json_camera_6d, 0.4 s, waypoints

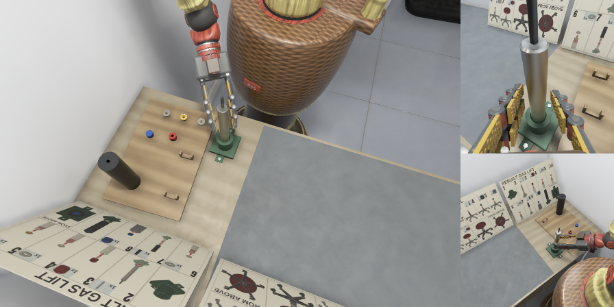R -20 -87 725, 19 96 19, -97 21 -8, 42. Camera 752, -1 -40 -92
{"arm": {"position": [-0.020, -0.087, 0.725], "rotation": [0.122, 0.171, -0.978, -0.974, 0.212, -0.085], "gripper": 0.042}}

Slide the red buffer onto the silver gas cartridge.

{"arm": {"position": [-0.050, -0.125, 0.722], "rotation": [0.107, 0.238, -0.965, -0.981, 0.184, -0.063], "gripper": 0.042}}
